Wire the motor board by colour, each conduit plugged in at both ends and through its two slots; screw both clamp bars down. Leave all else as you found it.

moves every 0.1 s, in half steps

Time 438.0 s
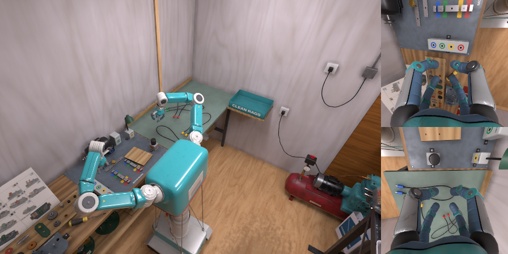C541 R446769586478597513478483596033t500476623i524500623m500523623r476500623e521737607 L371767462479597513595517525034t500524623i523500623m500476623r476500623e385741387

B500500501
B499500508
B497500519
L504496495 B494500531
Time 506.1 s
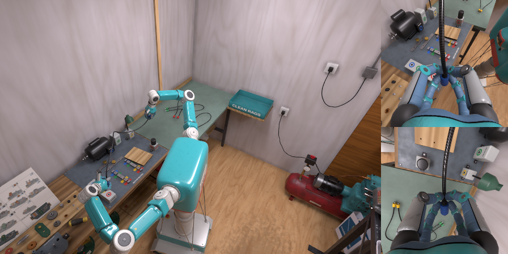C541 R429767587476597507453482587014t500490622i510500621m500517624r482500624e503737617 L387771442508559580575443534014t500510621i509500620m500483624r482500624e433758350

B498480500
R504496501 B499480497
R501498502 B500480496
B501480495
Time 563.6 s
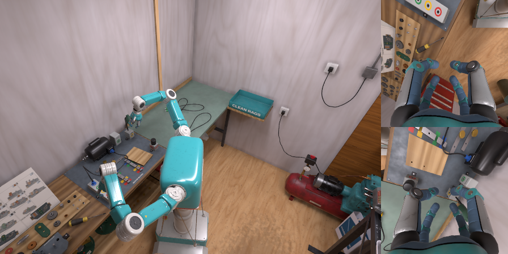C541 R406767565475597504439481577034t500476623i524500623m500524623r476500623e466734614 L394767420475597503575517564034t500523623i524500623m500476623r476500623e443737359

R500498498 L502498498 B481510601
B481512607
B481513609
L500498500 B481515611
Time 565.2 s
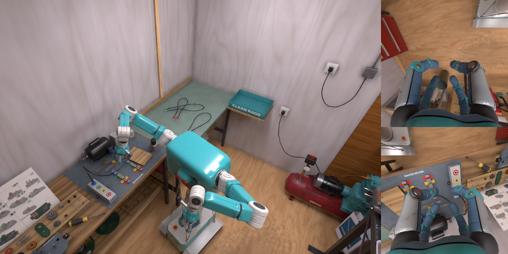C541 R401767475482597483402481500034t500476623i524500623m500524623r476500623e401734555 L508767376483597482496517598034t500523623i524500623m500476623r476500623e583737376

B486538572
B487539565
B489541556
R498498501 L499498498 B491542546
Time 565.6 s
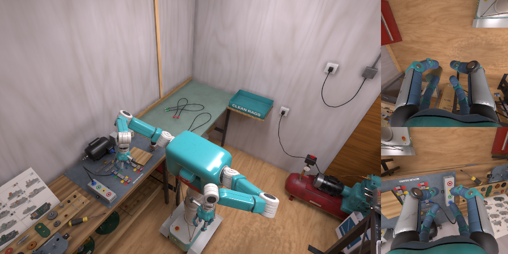C541 R406767462484597480403481487034t500476623i524500623m500524623r476500623e395734541 L525767378485597480483517597034t500523623i524500623m500476623r476500623e600737387

B493543531
R500498503 L497498500
hold
L501496504
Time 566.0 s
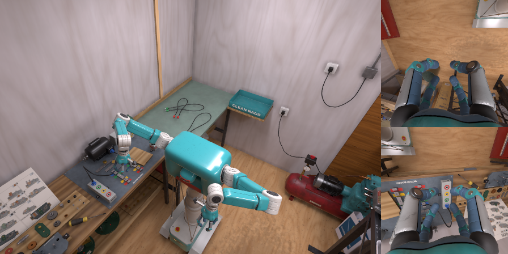C541 R407767458485597480403481483034t500476623i524500623m500524623r476500623e393734535 L528767378486597480480517596034t500523623i524500623m500476623r476500623e605737392

hold
hold
hold
hold
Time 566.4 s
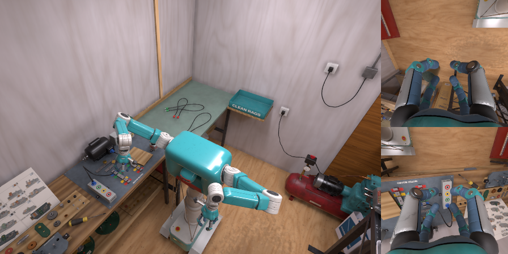C541 R407767459485597480403481483034t500476623i524500623m500524623r476500623e393734536 L529767379486597480480517596034t500523623i524500623m500476623r476500623e605737392

hold
hold
hold
B500500500
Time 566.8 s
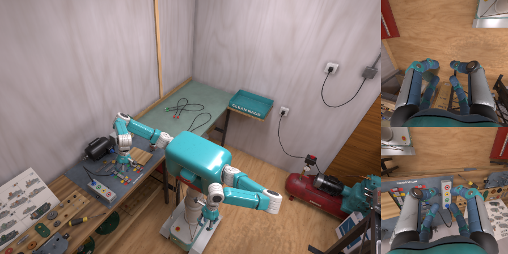C541 R407767458485597480403481483034t500476623i524500623m500524623r476500623e393734535 L529767379486597480480517596034t500523623i524500623m500476623r476500623e605737393

B500500493
B500500479
R499498503 L498498501 B499500460
B499499445
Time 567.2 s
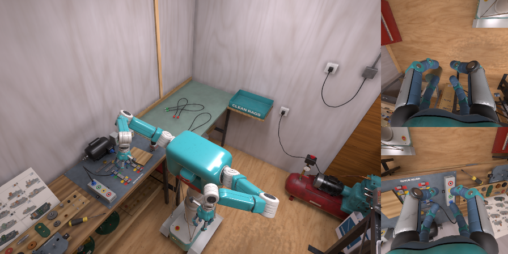C541 R406767464484597481402481488034t500476623i524500623m500524623r476500623e396735542 L523767378485597481485517597034t500523623i524500623m500476623r476500623e600737388

B500497439
R500498500 B501496435
L497498500 B501494437
B501492446
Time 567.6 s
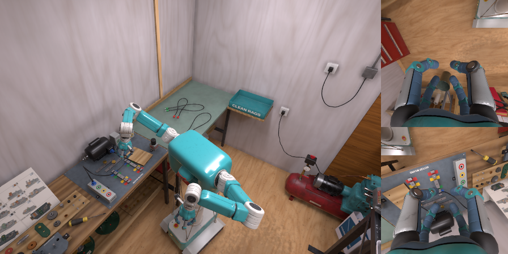C541 R402767489480597484402481508034t500476623i524500623m500524623r476500623e407735564 L498767380481597484505517598034t500523623i524500623m500476623r476500623e578737375

R500498500 B501490461
L501500498 B501489477
R500498497 L504500498 B499488493
R504496498 L507496501 B493487501
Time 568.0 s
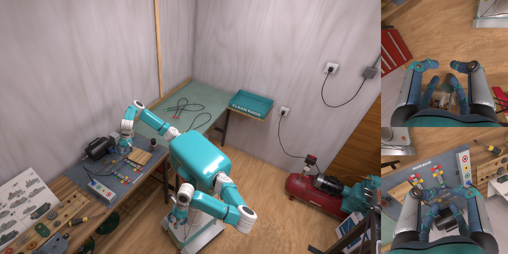C541 R401767494480597485403482514034t500476623i524500623m500524623r476500623e412735572 L492768381481597485510517598034t500523623i524500623m500476623r476500623e569737371

B485487503
B477489494
B469491490
B462492492
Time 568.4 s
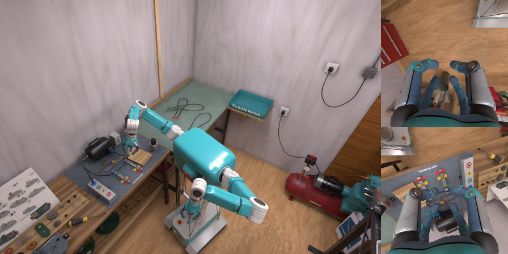C541 R410767495480597484402482508034t500476623i524500623m500524623r476500623e416734573 L507767387481597484505517598034t500523623i524500623m500476623r476500623e585737381

B456493494
B450495496
B444496498
B439497503
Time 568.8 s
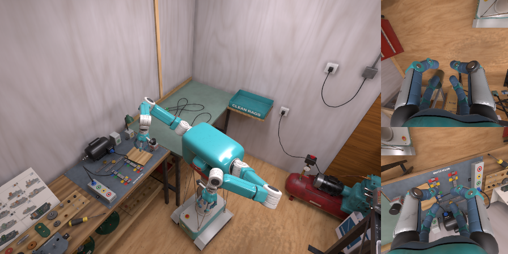C541 R427767505481597484402482504034t500476623i524500623m500524623r476500623e430734584 L529767402482597483501517599034t500523623i524500623m500476623r476500623e607737400

B436498507
L501498501 B433499511
B432500514
B433501516
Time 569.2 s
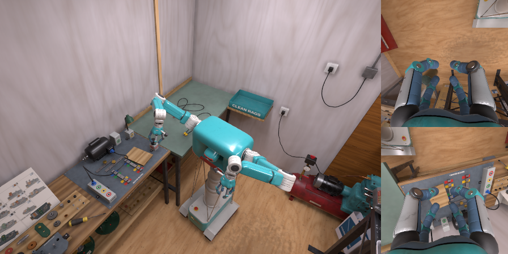C541 R451767523482597482402481498034t500476623i524500623m500524623r476500623e447734599 L559767425483597482495517598034t500523623i524500623m500476623r476500623e633737424

B434501519
B437502522
R500498500 L503498500 B441502522
B445502525
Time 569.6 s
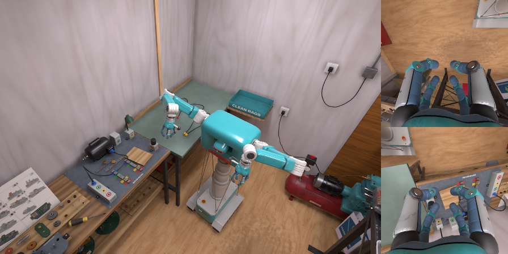C541 R468767537483597482402481494034t500476623i524500623m500524623r476500623e463734615 L580767443484597481491517598034t500523623i524500623m500476623r476500623e657737448

B452502524
B459503522
B466503520
B474503520
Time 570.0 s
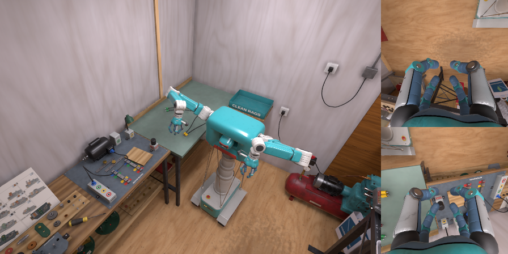C541 R481767547483597481402481491034t500476623i524500623m500524623r476500623e473734625 L596767457484597481488517598034t500523623i524500623m500476623r476500623e673737465

B483503519
L498498501 B491504516
hold
hold
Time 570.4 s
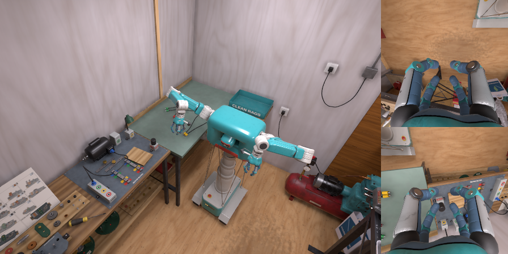C541 R485767547484597481403481488034t500476623i524500623m500524623r476500623e475734625 L602768461485597480485517597034t500523623i524500623m500476623r476500623e679737471

L501496502
hold
hold
hold
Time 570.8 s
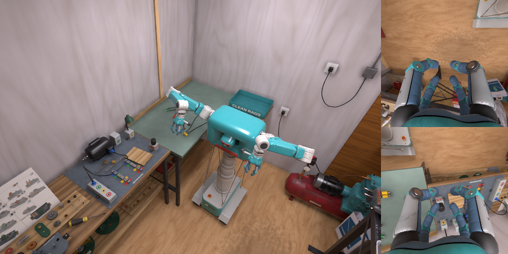C541 R485767547484597480403481488034t500476623i524500623m500524623r476500623e475734624 L603767461485597480484517597034t500523623i524500623m500476623r476500623e680737472

hold
hold
B500500500
B506500503
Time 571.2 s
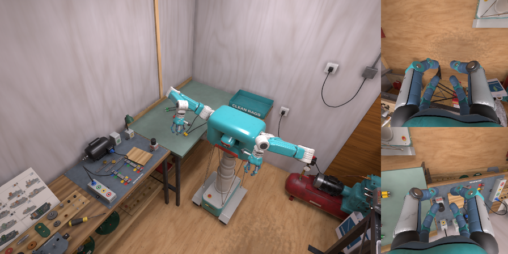C541 R485767547484597480403481487034t500476623i524500623m500524623r476500623e475734624 L603767461485597480484517597034t500523623i524500623m500476623r476500623e679737471

B517500510
B524500513
B521500507
B511500500
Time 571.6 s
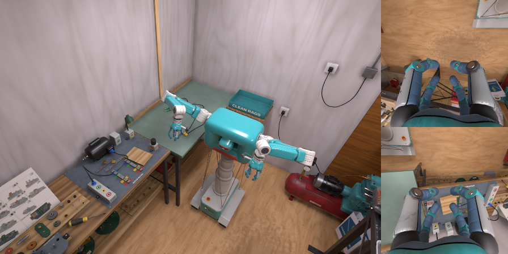C541 R481768533485597480403482483034t500476623i524500623m500524623r476500623e468735611 L603768453486597480480517596034t500523623i524500623m500476623r476500623e680737468

B502500490
B498500483
B497499474
R497500500 L496500498 B495499462
